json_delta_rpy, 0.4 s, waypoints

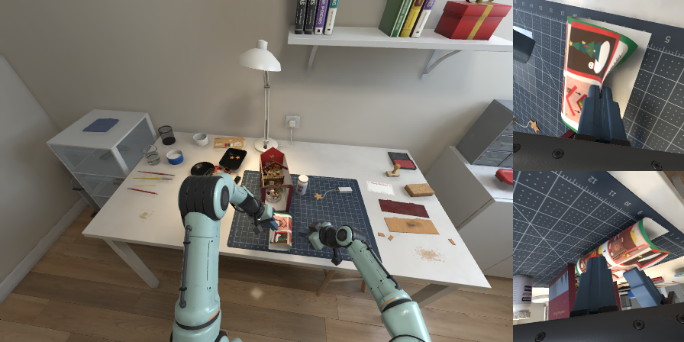R 411 301 72, -5 67 -74, -100 -8 0, 0. L 350 398 56, 44 -35 -83, -59 58 -56, 2. Camera 6 65 820, 44 58 -69, 80 -61 0

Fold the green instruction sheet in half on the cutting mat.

{"right": {"position": {"x": -27.7, "y": 58.3, "z": -5.3}, "rotation": {"roll": 0.0, "pitch": 0.0, "yaw": -0.1}}, "left": {"position": {"x": 1.4, "y": -1.3, "z": -33.2}, "rotation": {"roll": 0.9, "pitch": 0.8, "yaw": 0.2}, "grip": 0.01}}
